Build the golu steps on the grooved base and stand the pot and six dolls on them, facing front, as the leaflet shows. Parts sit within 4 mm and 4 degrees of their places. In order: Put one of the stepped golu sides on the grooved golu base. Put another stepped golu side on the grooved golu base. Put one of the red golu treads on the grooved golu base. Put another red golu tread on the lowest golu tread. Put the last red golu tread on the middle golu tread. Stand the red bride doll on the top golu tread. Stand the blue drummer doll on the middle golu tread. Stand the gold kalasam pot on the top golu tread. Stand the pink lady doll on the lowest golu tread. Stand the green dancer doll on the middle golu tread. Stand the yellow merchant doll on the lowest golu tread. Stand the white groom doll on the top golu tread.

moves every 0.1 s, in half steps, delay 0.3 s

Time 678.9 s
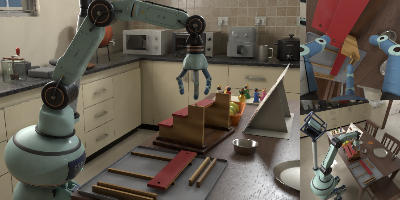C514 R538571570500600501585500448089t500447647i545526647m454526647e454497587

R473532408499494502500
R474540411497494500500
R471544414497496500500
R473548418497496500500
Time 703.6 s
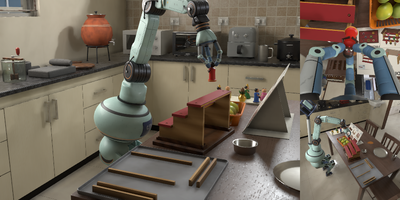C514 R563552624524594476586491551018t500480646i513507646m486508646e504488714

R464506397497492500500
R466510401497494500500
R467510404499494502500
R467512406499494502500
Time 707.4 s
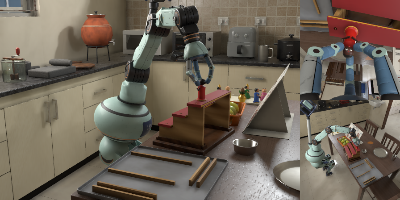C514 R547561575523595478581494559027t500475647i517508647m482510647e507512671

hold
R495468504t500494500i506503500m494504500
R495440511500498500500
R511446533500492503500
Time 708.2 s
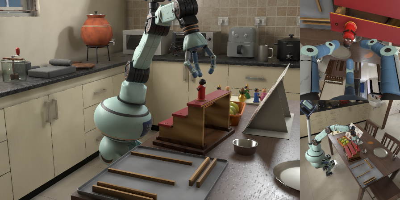C514 R549551580523595479578495562051t500466647i529516647m471517647e508508676

R554526592500474507500
R553524591501472506500
R555526590501470506500
R554526589501470506500
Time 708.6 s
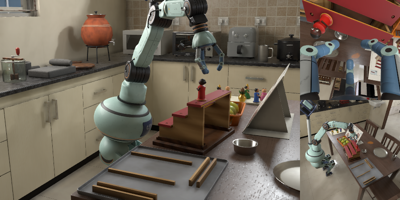C514 R560554599522596482567499574052t500466647i530517647m470517647e511499691

R555524590501468506500
R555524590501466506500
R554526589501464506500
R552526588501464506500
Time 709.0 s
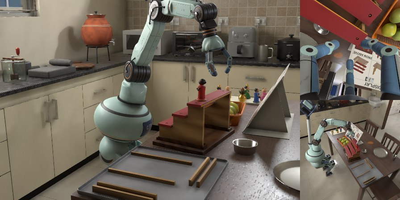C514 R572560619521597486549501587052t500466647i530517647m470517647e512495702

R554524589502464504500
R554524589502462504500
R554526592500462503500
R554526589502462501500
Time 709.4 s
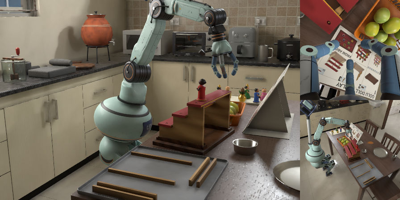C514 R584565639520598492524503597052t500466647i530517647m470517647e513493708

R554526592502460501500
R554526589502462501500
R554526589502462501500
R553526586503462500500
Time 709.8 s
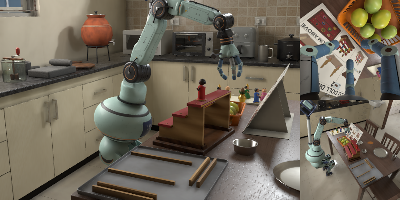C514 R596571659519598498495503600052t500466647i530517647m470517647e516493712

R555526590503460500500
R554524592503462500500
R553526591503464500500
R554526589502464497500
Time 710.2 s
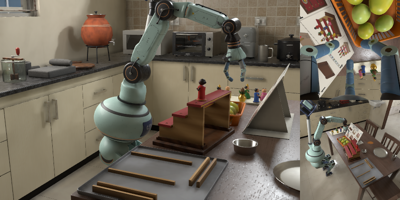C514 R608577679518598504466502594052t500466647i530517647m470517647e522496714

R554526589502466497500
R554526589502468497500
R554526589502468497500
R555526590504468495500
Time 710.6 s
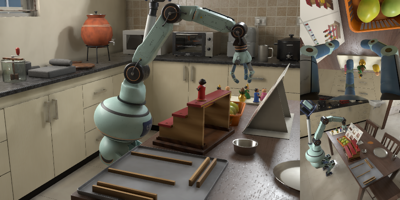C514 R620582699516598510441502581052t500466647i530517647m470517647e530500717

R555526590504470495500
R552526588501474496500
R552526588501476496500
R552524588504478495500
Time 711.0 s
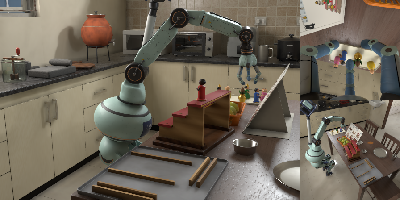C514 R632588719515598515423502564052t500466647i530517647m470517647e540507721

R550524584504480495500
R543522574502484497500
R533516556502490497500
R519510531
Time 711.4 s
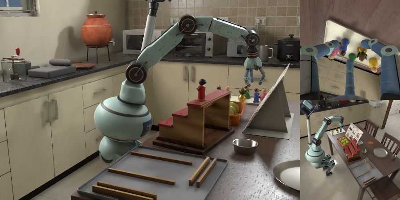C514 R643594738514597519413504549052t500466647i530517647m470517647e550517728

R506502509501498498500
hold
hold
R503518502t500505500i495498500m505497500
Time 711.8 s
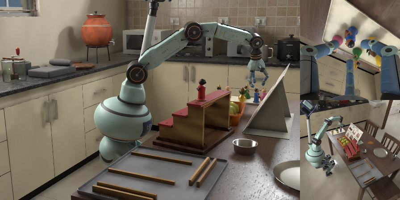C514 R649597748514597520410504543052t500466647i530517647m470517647e555522731

R505534506
R504540508t500505500i495498500m505497500
R504534508t500505500i495497500m505497500
R504526505t500505500i496497500m505497500
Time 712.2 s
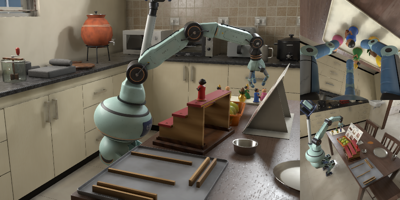C514 R649599749515597521410504543047t500469647i527516647m472516647e556523731

R502518504t500505500i496497500m505497500
Rt500505500i495497500m505497500
Rt500505500i495497500m505497500
Rt500505500i495497500m505497500
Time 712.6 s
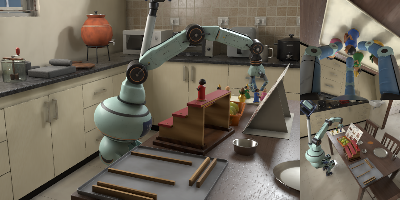C514 R650606750514597521410504543034t500475647i522513647m478512647e557525732

Rt500505500i495497500m505497500
Rt500505500i495497500m501500500
Rt500502499i498499499m503498498
Rt500504498i494497497m508495496
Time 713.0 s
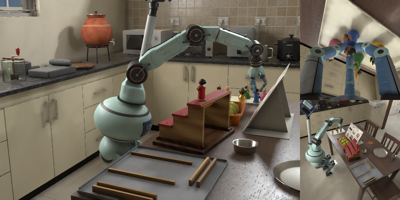C514 R650606750515597521410504543022t500481647i516509647m483509647e557525732

Rt500506497i492495495m511493495
Rm510494496
Rm509495496
Rt500507497m508495496
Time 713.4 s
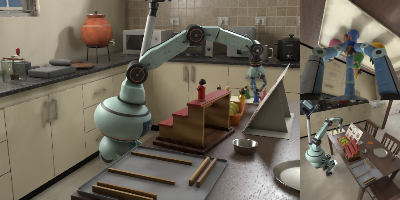C514 R650606750515597521410504543019t500482647i515509647m484509647e557525732

hold
hold
R494474491498504499500
R487448478498508499500
R471438459500518500500
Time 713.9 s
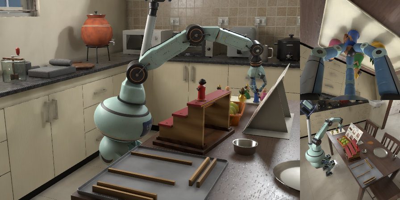C514 R650606750515597521410504543019t500482647i515508647m485509647e557525732

R459442440500528500500i492495496m509494495
R449448428500536500500t500508496i490495495m510493494
R444458421500540500500t500509496i489494495m511492494
R442468420499544502500
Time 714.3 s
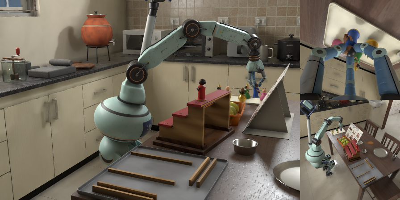C514 R645594742518597518416506554019t500482647i515508647m485509647e549515728

R442474420499548502500t500509496
R439478418499552502500i490494494
R439480418499554502500
R439482418499558502500
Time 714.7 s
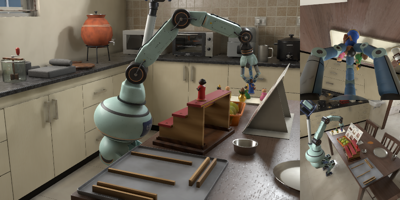C514 R632587724523597511439506579018t500482647i515508647m485508647e534502723

R439482418499560502500
R440480419499560502500
R440480419499562502500
R440482419499564502500
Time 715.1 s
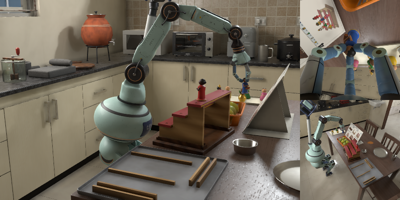C514 R618583705525597500478505597018t500482647i515508646m485508647e522494721

R440482419499568502500
R442482417499568502500
R443482419500568503500
R442482417500570503500
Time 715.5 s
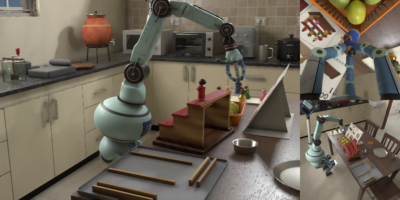C514 R605579687522597488528505596018t500482647i515508646m485508647e513490721

R442482420499568502500
R442482417499568502500
R443482416499568502500
R443482416500568503500
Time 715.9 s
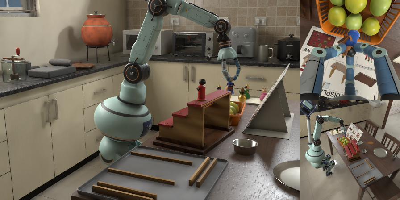C514 R591575669513597480571505570018t500482647i515508646m485508647e509489720

R442482417500566503500
R442482417499564502500
R441482415499564502500
R443484416499562502500
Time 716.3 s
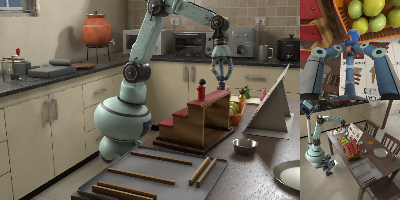C514 R578571651501597477596505526018t500482647i515508646m485508647e510490716

R441484415499562502500
R440482416500558503500
R440482416502554501500
R441486415500552500500
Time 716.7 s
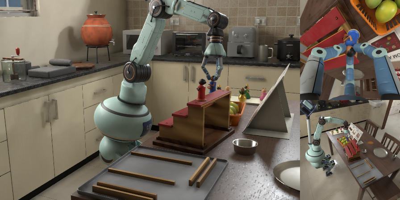C514 R564567633489597479597506478018t500482647i515508646m485508647e513493708

R444490414499550502500i491494495m510492494
R445496410499548502500
R447504409499542502500
R452512413500536500500
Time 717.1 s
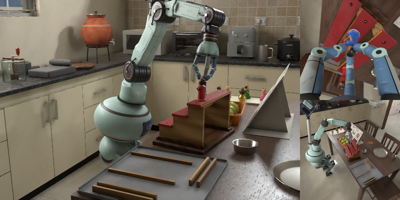C514 R551564614482597487581507441018t500482647i515508646m485508647e515499695

R459518420500530500500
R471526441499520502500
R483530465497512500500
R494518488497506500500
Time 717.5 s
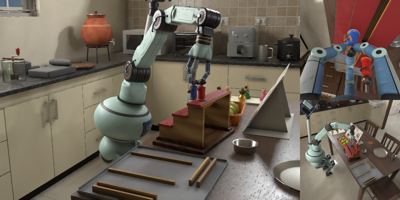C514 R541566595479597493560507421018t500482647i515508646m485508647e516510678

hold
R501500498
hold
hold
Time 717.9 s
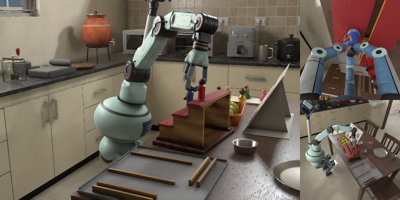C514 R538570591478597493555507417018t500482647i515508646m485508647e516514674

hold
R503504500501498498500
R506506499
R507508498501498498500t500510495i491493495m509491495
R506508499
R502508501500498500500
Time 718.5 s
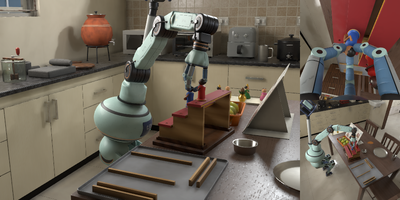C514 R539571590478597494556507418018t500482647i515508646m485508647e516514673

R500506503
R500504500
hold
R500500500
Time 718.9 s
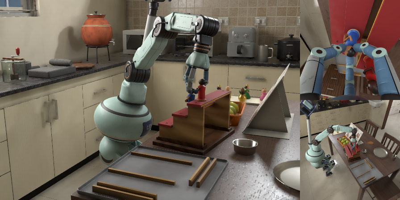C514 R539573590479598494557507418018t500482646i515508646m485508647e516515673

hold
hold
hold
hold
hold
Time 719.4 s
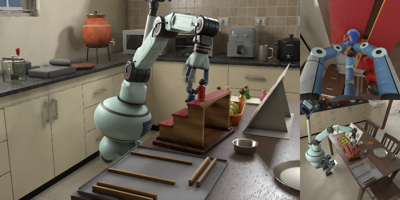C514 R539573590479598493557507418018t500482646i515508646m485508647e516515673

Rt500509496i493494496m509493495
Rt500504498i497497498m504497498
Rt500499500i501500500m499500500
Rt500498500i502501500m498501500
Rt500496500i504502500m496502500
Rt500493500i507505500m492505500
Ri506504500m494504500
Rt500497500
Rm499501500
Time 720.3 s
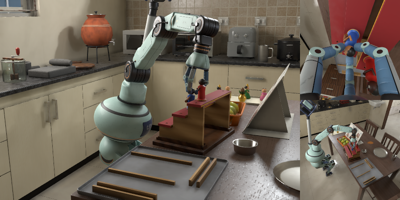C514 R539573590479598493557507418026t500478647i518509646m482509647e516515673

hold
hold
R507476508t500492500i507504500m494504500
R516456522
R529466551501496498500t500494500
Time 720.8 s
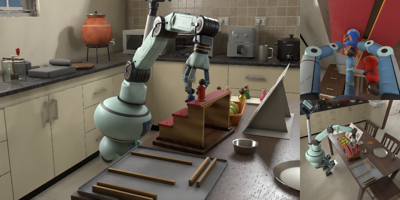C514 R539573590479598493557507418037t500474647i523513646m477513647e516515673

R542492578502490497500
R546506589502486497500
R547514594504486495500
R545518590504484495500
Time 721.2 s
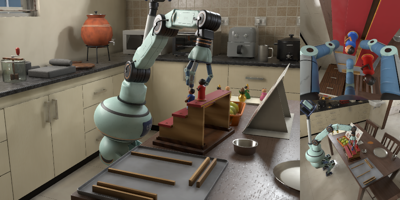C514 R544567598480598493559507420051t500466647i529516646m471516647e517508681

R547518592503482492500
R549518593503480492500
R546518593503478492500
R546518593503478492500
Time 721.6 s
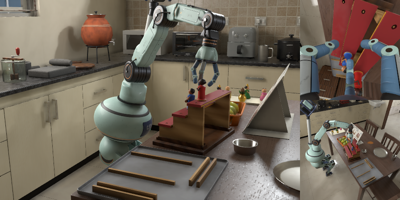C514 R555570618484598493569506428052t500466647i530517646m471517647e516499696

R547518592503478492500
R547518592502476491500
R547518592502474491500
R547518592502474491500
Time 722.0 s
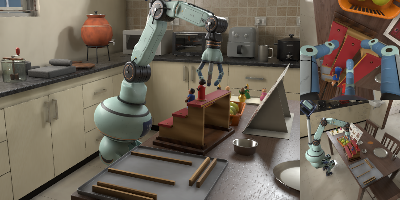C514 R565574639491599492580503440052t500466647i530517646m471517647e514493708

R546518593502474491500
R545518590502474491500
R547518592500472490500
R547520592499472492500
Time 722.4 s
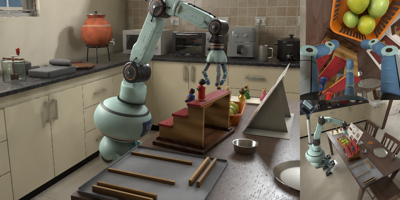C514 R576578659498600491590497456052t500466647i530517646m471517647e511490716

R545518590499474492500
R547518592499474492500
R547518592497474490500
R545520590497474490500
